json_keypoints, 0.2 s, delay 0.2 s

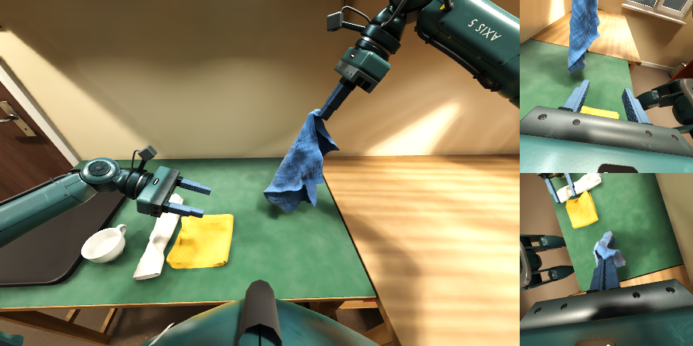R 503 -145 1158, 2 44 -90, 100 -8 -2, 2. L 402 139 980, -1 -92 -39, -100 1 -1, 60. Base. Head 0 40. Camera 114 0 1310, 77 0 -64, 0 -100 0
{"right": {"points": [501.4, -197.9, 1266.0, 492.7, -144.3, 1158.4, 514.1, -146.1, 1157.9]}, "left": {"points": [402.8, 250.0, 1026.6, 361.5, 139.9, 980.1, 441.8, 138.8, 980.6]}, "base": [0.0, 0.0, 0.000], "head": [0.000, 0.697]}

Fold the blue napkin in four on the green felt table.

{"right": {"points": [476.6, -199.3, 1298.7, 465.2, -142.0, 1193.2, 487.5, -143.0, 1192.6]}, "left": {"points": [402.9, 250.0, 1026.5, 361.6, 139.8, 979.9, 441.9, 138.8, 980.4]}, "base": [0.0, 0.3, 0.000]}
